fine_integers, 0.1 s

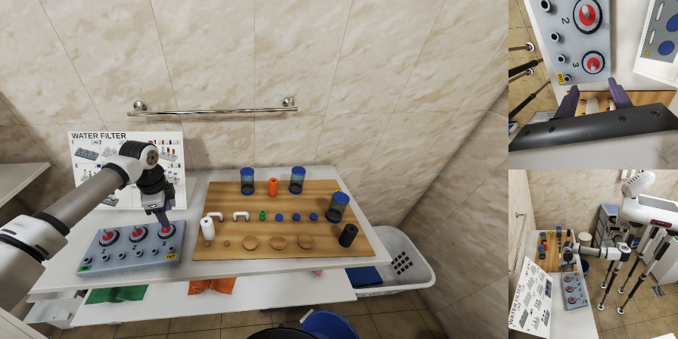R 513 414 939, 0 0 -100, 83 56 0, 54. Base. Head 20 39. Camera 250 29 1427, 73 27 -63, 34 -94 0
51312,41442,93866,-14698,-27740,23,5384,0,0,0,3509,6816

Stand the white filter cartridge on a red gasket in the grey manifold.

52491,38254,94366,-12704,-28646,127,5384,-18,11,2,3507,6817
